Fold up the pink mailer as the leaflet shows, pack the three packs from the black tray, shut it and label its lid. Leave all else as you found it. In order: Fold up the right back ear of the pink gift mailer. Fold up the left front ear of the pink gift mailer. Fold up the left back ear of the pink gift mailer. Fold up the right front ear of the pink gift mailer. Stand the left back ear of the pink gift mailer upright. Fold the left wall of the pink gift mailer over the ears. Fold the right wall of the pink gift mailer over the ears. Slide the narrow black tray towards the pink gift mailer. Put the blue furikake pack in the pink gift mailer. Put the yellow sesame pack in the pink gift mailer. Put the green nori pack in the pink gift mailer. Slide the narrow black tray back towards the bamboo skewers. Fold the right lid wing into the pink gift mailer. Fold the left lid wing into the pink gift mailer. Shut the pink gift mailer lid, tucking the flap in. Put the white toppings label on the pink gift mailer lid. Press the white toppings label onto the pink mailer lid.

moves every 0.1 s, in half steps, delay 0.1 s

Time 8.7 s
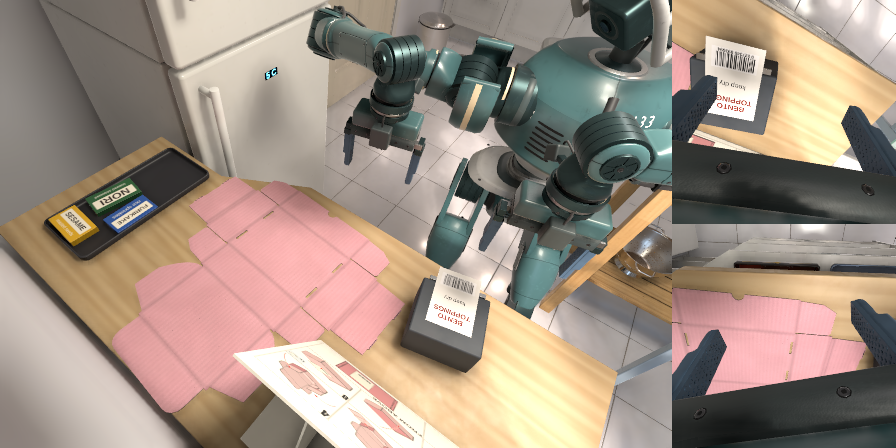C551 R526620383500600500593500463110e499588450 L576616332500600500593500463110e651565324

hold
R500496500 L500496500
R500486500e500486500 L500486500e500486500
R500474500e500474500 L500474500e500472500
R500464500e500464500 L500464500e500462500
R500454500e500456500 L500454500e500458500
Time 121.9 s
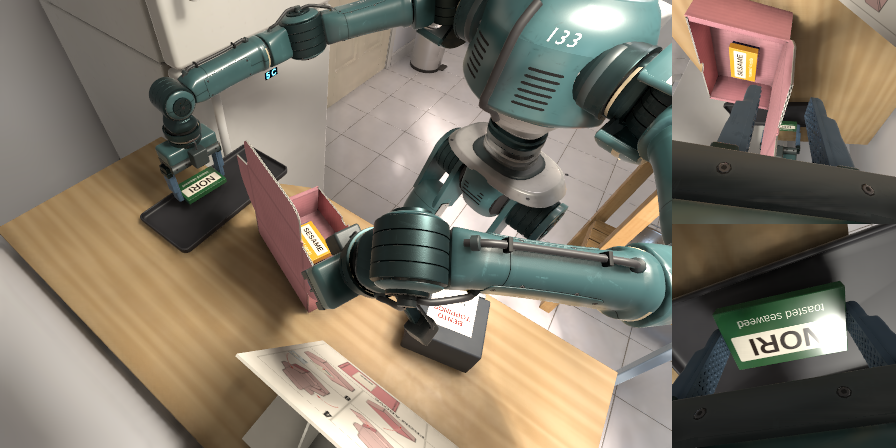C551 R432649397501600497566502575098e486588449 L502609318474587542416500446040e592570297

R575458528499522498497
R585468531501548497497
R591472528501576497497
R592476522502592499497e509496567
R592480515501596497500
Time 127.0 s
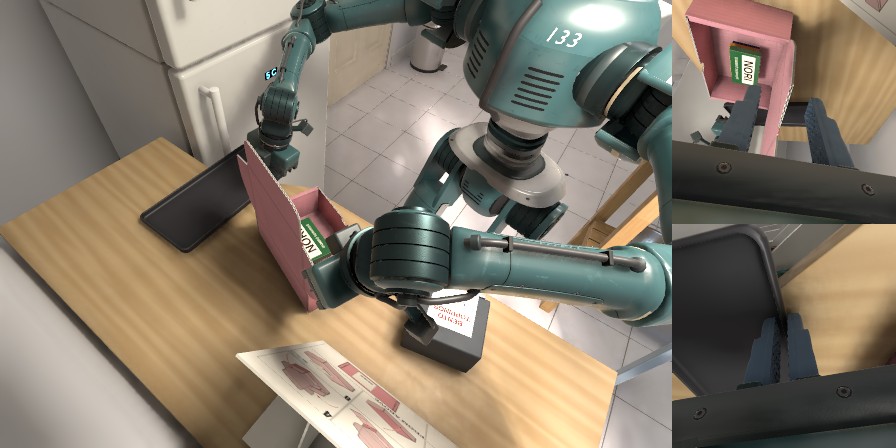C551 R467656404481598495581513443006e489595481 L502609318474587542416500446040e592570297

hold
R500500500500500500497
hold
hold
R498502501500500500504
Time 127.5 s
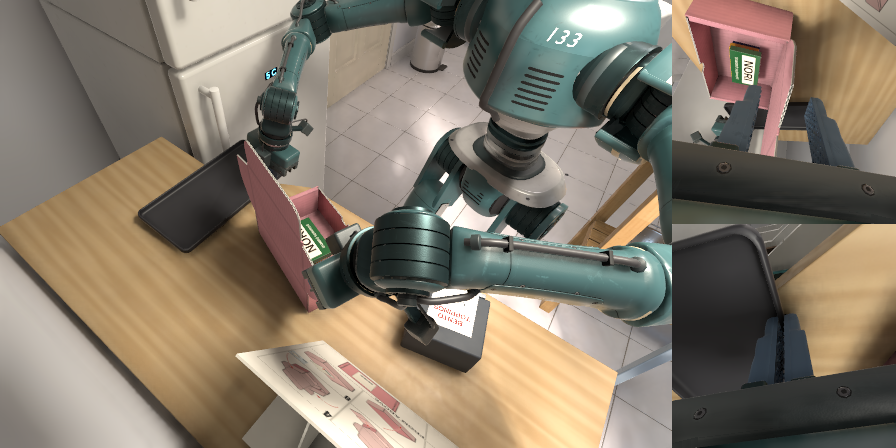C551 R467656404481598495581513443004e489595481 L502609318474587542416500446040e592570297

R492500502
R485500502
R469502502501502502500
R456502500e495492491
R444502500
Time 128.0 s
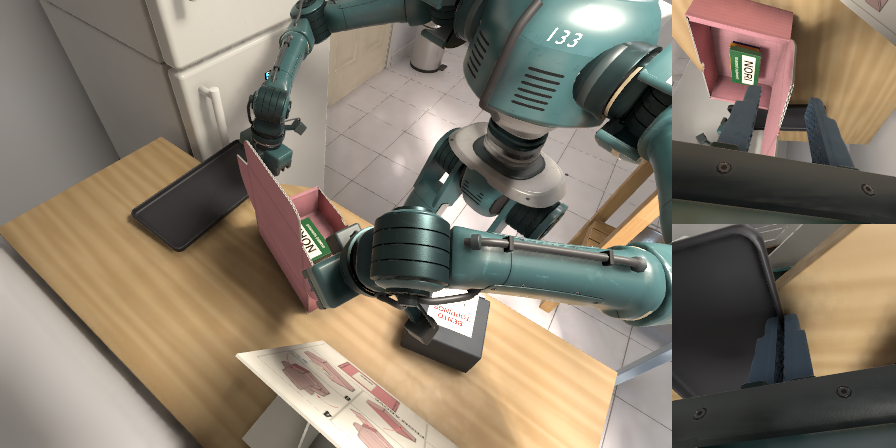C551 R462656404481598495581512442004e489595480 L502609318474587542416500446040e592570297

R433502500
R419502504502502503504
R406502509505502504504
R403502513506500506504
R403502517508498505504
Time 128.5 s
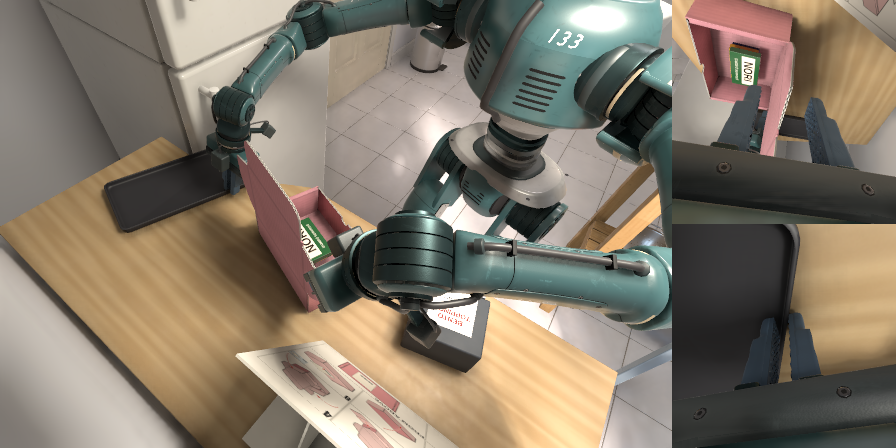C551 R445656398483598492580509440012e487594472 L503609317473587542416500446040e592570297

R410502516508498505504
R418504511508496505504
R430504507508494505504
R443502506506492506504
R459500505506492506504
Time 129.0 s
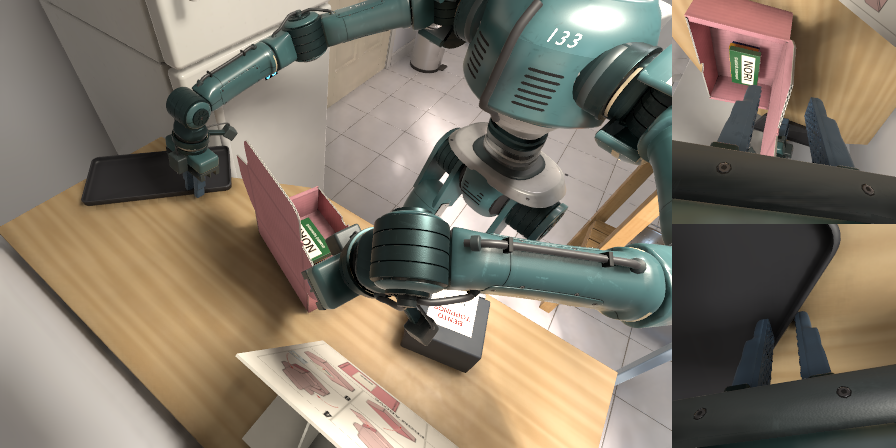C551 R425656396483598494578510438021e486593456 L502609318474587542416500446040e592570297

R474500506505494504510
R489500502502494503505
R498500497501496502500
R499500498
R499494498500500500506
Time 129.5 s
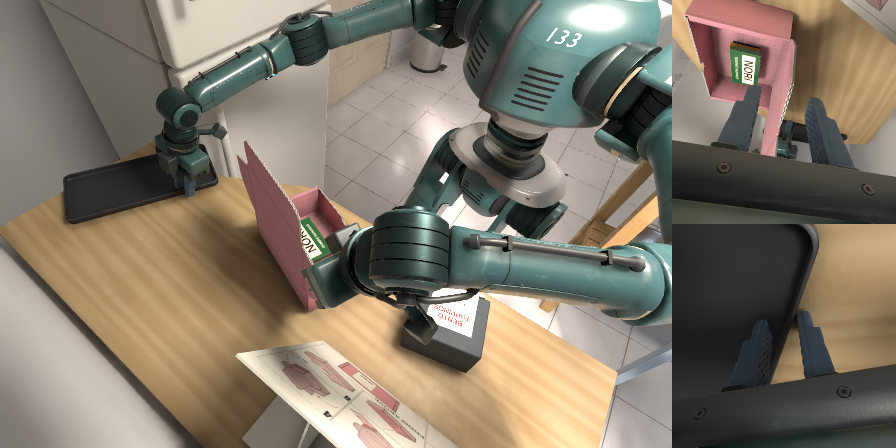C551 R421656397481598495579513441024e486592450 L502609318474587542416500446040e592570297

R500476500
R502456499500500500512
R507440491e491470512
R512434486
R519434482
